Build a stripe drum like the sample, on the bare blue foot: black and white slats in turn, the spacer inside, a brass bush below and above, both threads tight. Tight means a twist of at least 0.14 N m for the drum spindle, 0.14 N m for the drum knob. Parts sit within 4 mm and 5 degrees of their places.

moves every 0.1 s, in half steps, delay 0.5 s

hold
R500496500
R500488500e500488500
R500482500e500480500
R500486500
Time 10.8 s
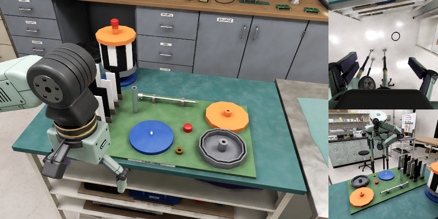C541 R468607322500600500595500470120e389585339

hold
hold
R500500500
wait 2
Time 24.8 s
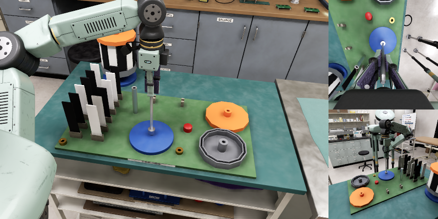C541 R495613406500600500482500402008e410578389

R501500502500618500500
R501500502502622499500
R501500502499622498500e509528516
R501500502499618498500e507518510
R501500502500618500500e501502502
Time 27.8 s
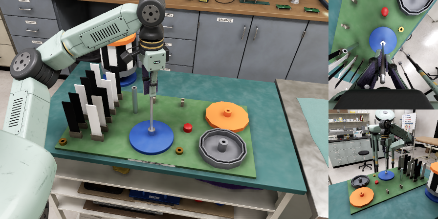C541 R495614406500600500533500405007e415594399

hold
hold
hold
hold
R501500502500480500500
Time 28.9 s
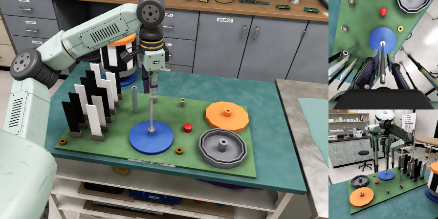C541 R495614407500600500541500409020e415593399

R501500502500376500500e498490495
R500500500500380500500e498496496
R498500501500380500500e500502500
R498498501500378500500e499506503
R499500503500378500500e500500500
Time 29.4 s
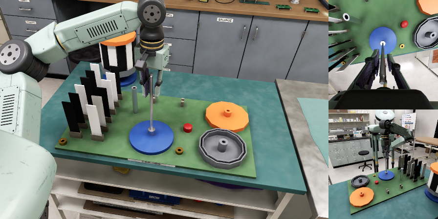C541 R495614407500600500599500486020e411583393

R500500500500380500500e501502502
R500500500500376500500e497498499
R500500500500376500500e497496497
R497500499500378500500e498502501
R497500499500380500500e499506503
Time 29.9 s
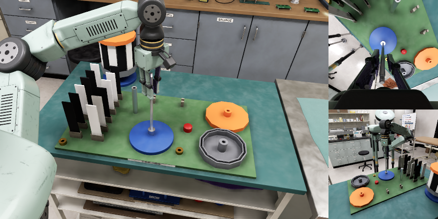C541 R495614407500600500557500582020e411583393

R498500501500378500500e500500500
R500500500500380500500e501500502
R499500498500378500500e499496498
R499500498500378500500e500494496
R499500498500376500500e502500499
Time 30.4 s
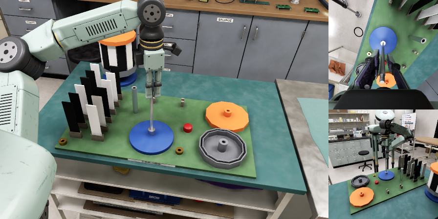C541 R495614407500600500451500587020e411583393

R502500499500380500500e503504503
R502502499498378501500e503500501
R502500499498380501500e503500501
R501500497500376500500e499486492
R500500500500392500500
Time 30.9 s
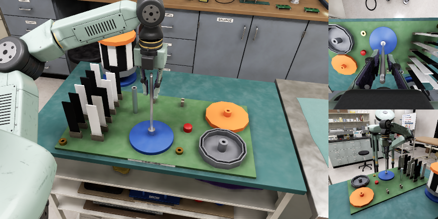C541 R494614407500600500400500496020e410583392

R500498500500416500500
R500498500500446500480e498486490
hold
R500502500500494500500
hold
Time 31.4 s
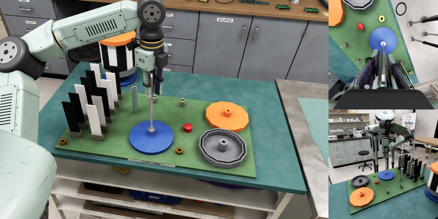C541 R495614406500600500459500409020e410580391

hold
hold
R500500500500520500500
R500500500500552500500
R500500500500584500500
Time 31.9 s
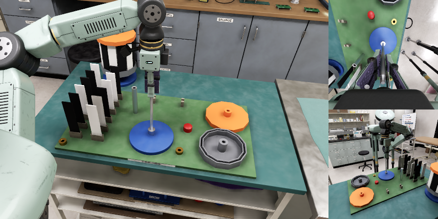C541 R495614406500600500491500400009e410578389

R500500500500606500500
R500500500500618500500e514550531
R501500502500622500500
R501500502499622498500
R501500502499622498500e505518511
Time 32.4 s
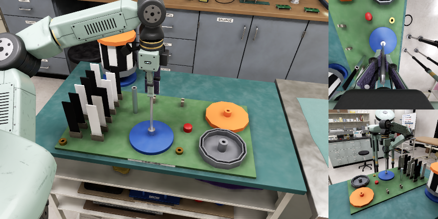C541 R495614406500600500467500405008e410582392

R501500502500624500500e501502502
R501500502500622500500e500498500
R501500502500624500500e499496498
R501500502500622500500e499498498
R503500501500622500500e502502499
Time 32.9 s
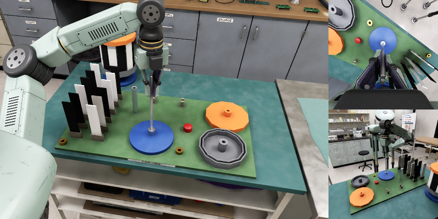C541 R494614407500600500401500484007e413592398

R503500501500622500500e499498498
R503500501499622498500e501504502
R503500501499622498500e500500500
R503500501500622500500e503502501
R502500499500620500500e500500500
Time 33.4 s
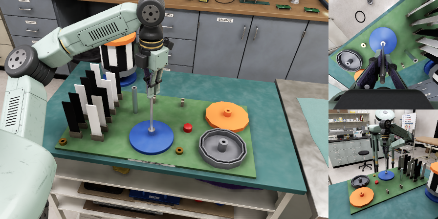C541 R494614407500600500442500581007e414591398

R502500499500622500500e500498500
R502500499500622500500e501502502
R502500499500622500500e500500500
R502500499499620498500e501504502
R502500499499622498500e499498498
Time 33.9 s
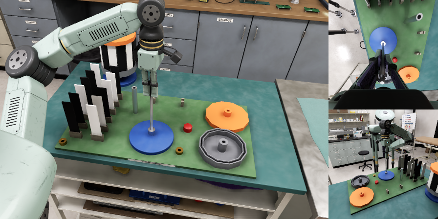C541 R495614407500600500547500588007e414592398

R500500500500622500500e500500500
R500500500500620500500e500500500
R500500500500622500500
R500500500500606500500e506518508
R500500500500586500500e503506503
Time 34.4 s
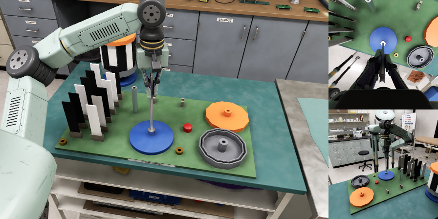C541 R495614407500600500600500497007e414592398

R500500500500554500500
R500500500500526500500
hold
hold
R500500500500500500513
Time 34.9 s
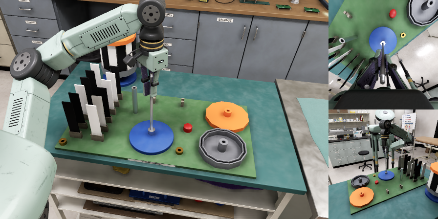C541 R495614406500600500548500412007e415594399

hold
hold
hold
hold
hold
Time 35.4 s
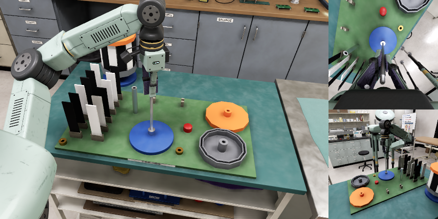C541 R495614406500600500532500405007e415595400

R500500500500494500500
R503500501500464500500
R503500501500432500500
R500500500500404500500e482462479
R498498501502388499500
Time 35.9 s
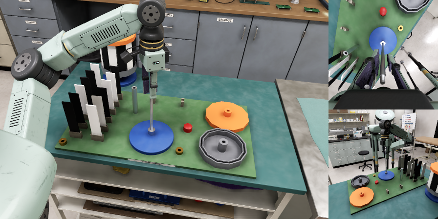C541 R495614406500600500532500405020e415595400

R500498500502380499500
R501500502500378500500e492472482
R501500502500378500500e494482487
R499500503500378500500e497496497
R498500501500378500500e498502501
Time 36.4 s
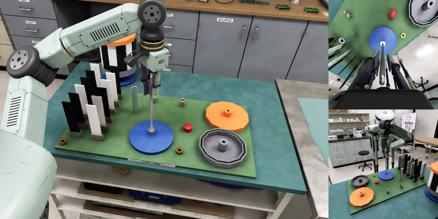C541 R495614407500600500576500435020e412588396

R500500500500376500500e497500499
R501500502500376500500e498502501
R498500501500380500500e497498499
R498500501500380500500e497498497
R498500501500378500500e498502501
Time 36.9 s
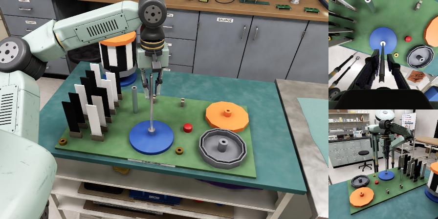C541 R495614407500600500592500539020e411583393

R500500500500376500500e499504503
R500500500500378500500e500500500
R499500498501380502500e501504502
R499500498501378502500e499498498
R499500498500380500500e498494496
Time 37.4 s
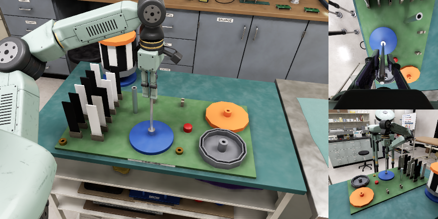C541 R495614407500600500505500600020e411583393

R500500500500380500500e498502501
R500500500500378500500e501504502
R500500500500380500500e500500500
R499500498500378500500e501502502
R501500497500376500500e499496498
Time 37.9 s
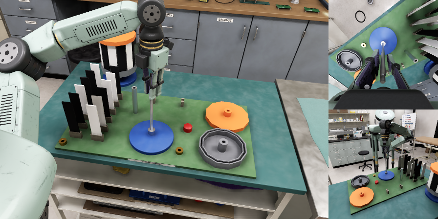C541 R495614407500600500413500549020e410583393

R502500499500378500500e501494497
R502500499500384500500
R500500500500404500500
R500500500500430500480e497478484
R500498500500462500500
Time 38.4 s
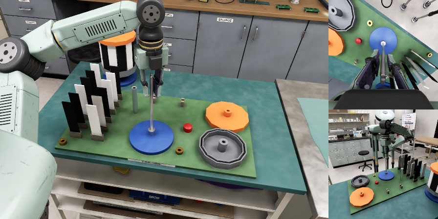C541 R494614407500600500418500443020e410583393

hold
R500500500500498500500
hold
hold
R500500500498506501500
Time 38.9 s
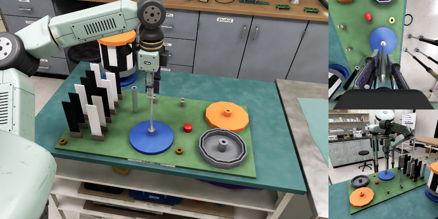C541 R495614406500600500488500401016e410578389

R500500500500534500500
R500500500500568500500
R498500501500598500500
R500500500500614500500e510550533
R501500502500620500500
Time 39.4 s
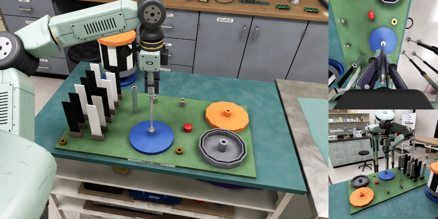C541 R495614406500600500491500400008e410578389

R501500502500622500500
R501500502499624498500e508526514
R501500502499622498500e504516509
R501500502500620500500e501502502
R501500502500620500500e501502502
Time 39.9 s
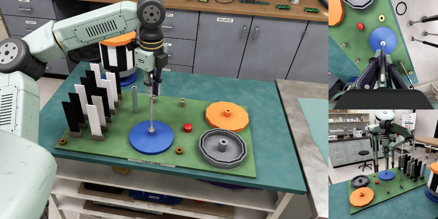C541 R494614406500600500425500434007e412588396

R501500502500622500500e500502500
R503500501500622500500e496494495
R503500501499622498500e499498498
R503500501499620498500e500500500
R503500501500622500500e500500500
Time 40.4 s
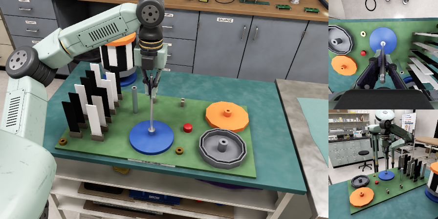C541 R494614407500600500408500539007e414592398

R503500501500622500500e500500500
R502500499500622500500e499498498
R502500499500622500500e501504502
R502500499499620498500e500500500
R502500499499624498500e501502502
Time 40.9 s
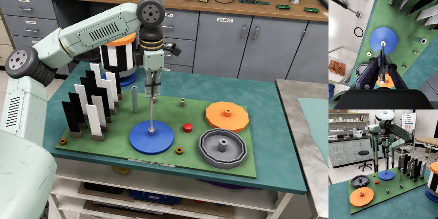C541 R495614407500600500494500600007e414591398

R502500499500624500500e500500500
R502500499500624500500e499498498
R500500500500622500500e500502500
R500500500500620500500e497500499
R500500500500622500500e502508504
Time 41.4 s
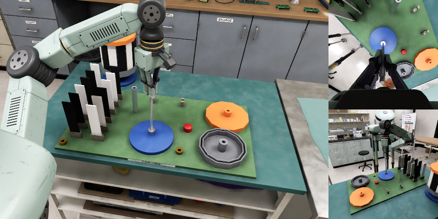C541 R495614407500600500586500551007e414592398

R500500500499618498500e498502501
R500500500500598500500e498502501
R500500500500570500500
R500500500500538500500
hold
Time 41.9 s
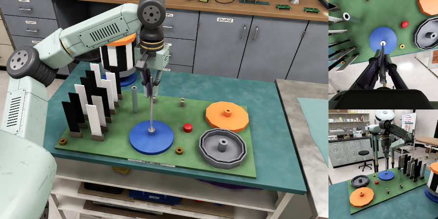C541 R495614407500600500583500445007e414592398

hold
R500500500500500500513
hold
hold
hold
